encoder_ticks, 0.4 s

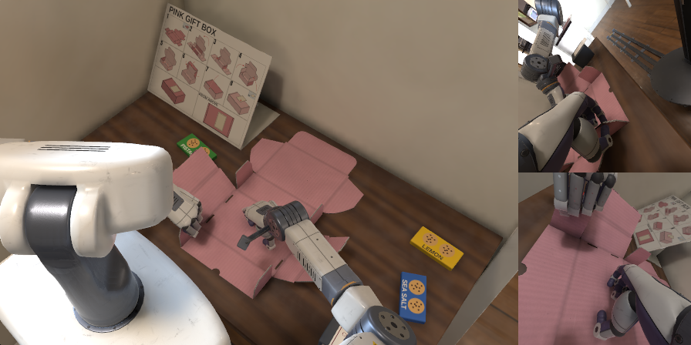R joints 51 6 -85 76 54 -44 -4, 466 156 759, 1 0 -100, 27 96 0, 30, tips 14 16 107, 16 78 107, 6 44 74, -10 40 66, -21 39 59. L joints -13 73 -21 120 88 -43 -69, 338 275 810, 17 2 -98, -9 100 0, 0, tips 18 -37 106, 19 -52 108, 6 -43 73, -10 -40 65, -21 -39 58. Torso joints 725. Base. Camera -14 -301 1866, 45 42 -79, 67 -74 -1
2631,2114,1076,2910,2664,1545,2006,30,14,16,107,16,78,107,6,44,74,-10,40,66,-21,39,59,1901,2875,1811,3417,3044,1559,1266,0,18,-37,106,19,-52,108,6,-43,73,-10,-40,65,-21,-39,58,725,0,0,2048

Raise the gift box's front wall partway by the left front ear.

2615,2108,1070,2880,2674,1569,1985,29,19,18,111,15,80,109,6,43,74,-10,40,65,-21,39,59,1941,2859,1809,3401,3057,1521,1265,0,19,-46,101,21,-44,103,6,-43,69,-10,-40,61,-20,-39,55,724,0,0,2048
